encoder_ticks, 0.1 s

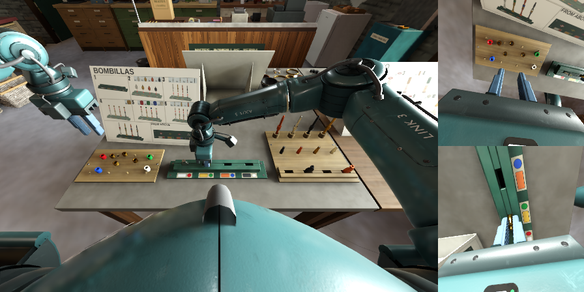R joints 93 4 -110 90 -87 71 -5, 406 45 46, 0 0 -100, -100 0 0, 10. L joints 107 73 -101 105 -84 94 -148, 421 377 190, 0 1 -100, 0 -100 -1, 30. Torso joints 368. Base. Head 0 50. Camera 106 0 492, 64 0 -77, 0 -100 0
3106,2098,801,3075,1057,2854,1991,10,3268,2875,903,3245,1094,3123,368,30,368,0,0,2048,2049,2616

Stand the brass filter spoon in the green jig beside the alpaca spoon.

3105,2098,801,3075,1057,2854,1991,24,3268,2875,903,3245,1094,3123,368,30,368,0,0,2048,2049,2616
